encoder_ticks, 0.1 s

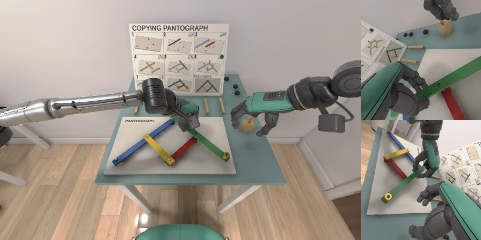R joints 124 83 -118 129 101 -49 -19, 410 -197 132, 0 -1 -100, 50 87 0, 50, tips 15 14 125, 23 79 125, 6 79 125, -10 41 66, -21 39 60. L joints 84 36 -89 113 52 -57 41, 473 -26 62, 0 -1 -100, -73 68 -1, 14, tips 15 -29 125, 24 -59 126, 6 -59 125, -10 -40 62, -19 -37 59. Torso joints 208. Base. Head 0 40. Camera 156 0 472, 64 0 -77, 0 -100 0
3459,2989,703,3519,3193,1485,1832,50,15,14,125,23,79,125,6,79,125,-10,41,66,-21,39,60,3008,2460,1038,3330,2642,1395,2519,14,15,-29,125,24,-59,126,6,-59,125,-10,-40,62,-19,-37,59,208,0,0,2048,2048,2507

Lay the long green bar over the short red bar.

3459,2989,703,3519,3193,1485,1833,50,15,14,125,23,79,125,6,79,125,-10,41,65,-21,38,60,3003,2468,1040,3326,2660,1412,2505,0,18,-53,117,22,-47,122,5,-49,121,-10,-40,61,-19,-37,59,208,0,0,2048,2049,2507
